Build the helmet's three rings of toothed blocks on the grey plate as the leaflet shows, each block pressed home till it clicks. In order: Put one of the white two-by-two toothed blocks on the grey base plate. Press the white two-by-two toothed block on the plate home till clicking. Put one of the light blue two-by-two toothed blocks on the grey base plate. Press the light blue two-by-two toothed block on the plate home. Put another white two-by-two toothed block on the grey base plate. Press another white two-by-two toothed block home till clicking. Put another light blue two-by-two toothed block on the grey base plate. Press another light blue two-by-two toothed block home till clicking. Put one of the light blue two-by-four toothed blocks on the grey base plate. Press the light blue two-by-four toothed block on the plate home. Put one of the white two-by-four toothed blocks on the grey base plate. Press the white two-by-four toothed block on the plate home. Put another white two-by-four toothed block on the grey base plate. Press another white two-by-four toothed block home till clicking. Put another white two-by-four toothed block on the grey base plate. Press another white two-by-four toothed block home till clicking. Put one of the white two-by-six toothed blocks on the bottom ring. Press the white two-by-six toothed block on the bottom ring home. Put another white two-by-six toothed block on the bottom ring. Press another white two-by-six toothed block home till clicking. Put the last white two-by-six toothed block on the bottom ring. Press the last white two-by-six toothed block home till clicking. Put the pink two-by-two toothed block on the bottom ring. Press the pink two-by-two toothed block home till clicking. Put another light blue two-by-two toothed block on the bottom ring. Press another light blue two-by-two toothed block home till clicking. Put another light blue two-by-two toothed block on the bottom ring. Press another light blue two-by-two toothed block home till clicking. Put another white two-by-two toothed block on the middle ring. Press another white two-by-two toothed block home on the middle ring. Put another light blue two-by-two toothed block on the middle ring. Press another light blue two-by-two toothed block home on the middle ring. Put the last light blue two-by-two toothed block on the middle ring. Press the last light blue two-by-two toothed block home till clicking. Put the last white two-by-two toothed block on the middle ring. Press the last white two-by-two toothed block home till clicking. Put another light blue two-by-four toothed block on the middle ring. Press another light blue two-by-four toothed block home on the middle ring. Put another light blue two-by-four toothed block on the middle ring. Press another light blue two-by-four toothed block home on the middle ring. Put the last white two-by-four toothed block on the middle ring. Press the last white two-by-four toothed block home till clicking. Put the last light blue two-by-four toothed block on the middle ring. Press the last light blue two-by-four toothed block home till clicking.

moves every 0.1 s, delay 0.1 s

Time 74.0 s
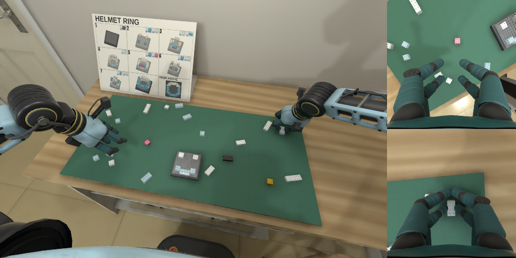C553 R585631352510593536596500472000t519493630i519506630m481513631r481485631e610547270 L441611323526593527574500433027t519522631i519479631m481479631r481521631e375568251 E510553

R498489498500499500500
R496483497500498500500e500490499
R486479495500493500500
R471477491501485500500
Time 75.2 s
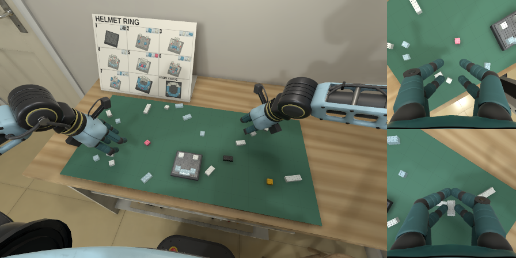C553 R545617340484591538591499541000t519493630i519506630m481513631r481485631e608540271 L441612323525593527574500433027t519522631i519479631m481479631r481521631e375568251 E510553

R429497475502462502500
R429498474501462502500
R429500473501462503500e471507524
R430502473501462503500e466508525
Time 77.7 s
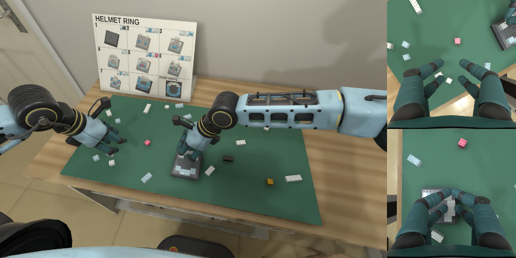C553 R493625322455589505518504598000t519493630i519506630m481513631r481485631e584551289 L441612323526593527574500433027t519522631i519479631m481479631r481521631e376568251 E510553

R499503500499500493500
R499504499499500494500
R500504499
R500504499
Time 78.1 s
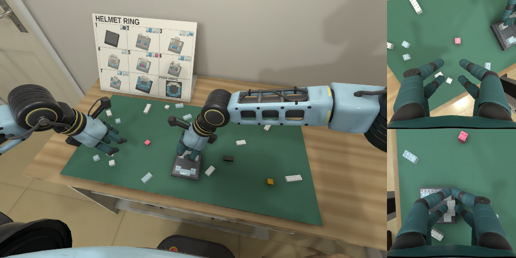C553 R492626322462593503518504598000t519493630i519506630m481513631r481485631e580550291 L441612323526593527574500433027t519522631i519479631m481479631r481521631e376568251 E510553

hold
hold
hold
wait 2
R500500498
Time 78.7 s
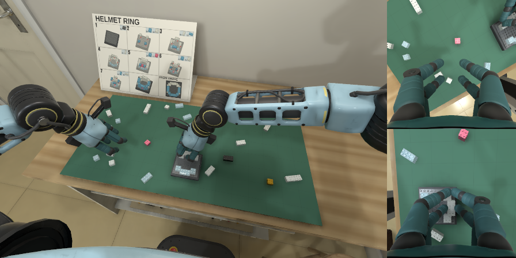C553 R492627322463593503518504598000t519493630i519506630m481513631r481485631e579550291 L441612323526593527574500433027t519522631i519479631m481479631r481521631e376568251 E510553

hold
hold
R501500499r500505498
hold
hold
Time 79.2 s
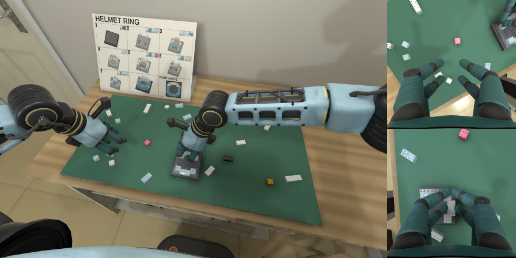C553 R492627322463593503518504598000t519493630i519506630m481513631r481485631e579550291 L441612323526593527574500433027t519522631i519479631m481479631r481521631e376568251 E510553

hold
Rt500501500i500499500m500496499r500504499
Rt500494500i500505500m500501499r500500499
Rt500488501i500513501m500506500r500495500
Rt500486501i500514501m500508500r500493500
Rm500507500
hold
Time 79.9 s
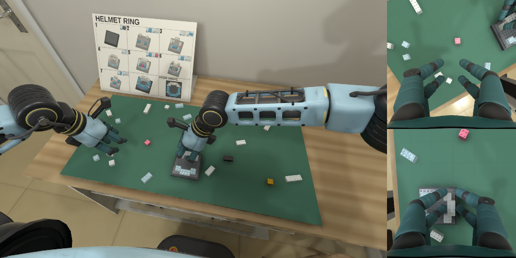C553 R492627322463593503518504598017t519483631i519516631m481518631r481482631e579550291 L441612323526593527574500433027t519522631i519479631m481479631r481521631e376568251 E510553

hold
hold
R500498499e499495500
R500496499
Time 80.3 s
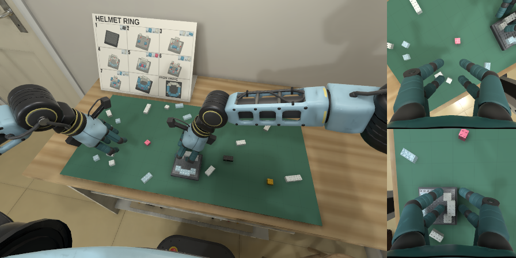C553 R492627322463593503518504598027t519478631i519521631m481522631r481478631e579550291 L441612323526593527574500433027t519522631i519479631m481479631r481521631e376568251 E510553

R501492499
R501489501501500500500
R503489505502500500500
R504492512503500500500
